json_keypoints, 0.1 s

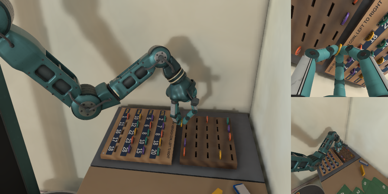R 492 281 80, 1 0 -100, -98 -19 -1, 1, tips 0 -12 153, 6 4 151, -6 3 152. Base. Camera 679 -511 628, -32 81 -49, 94 35 -4
{"arm": {"points": [490.8, 280.2, 199.9, 501.7, 282.6, 80.0, 481.5, 278.7, 79.9], "thumb": [0.0, -11.6, 152.7], "index": [6.3, 3.6, 151.5], "middle": [-6.0, 3.5, 151.5]}, "base": [0.0, 0.0, 0.000]}

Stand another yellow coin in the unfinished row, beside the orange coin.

{"arm": {"points": [436.4, 281.6, 199.9, 448.1, 284.0, 79.9, 426.2, 280.0, 79.8], "thumb": [0.0, 6.0, 142.9], "index": [-8.7, -7.4, 140.5], "middle": [9.4, -6.2, 140.1]}}
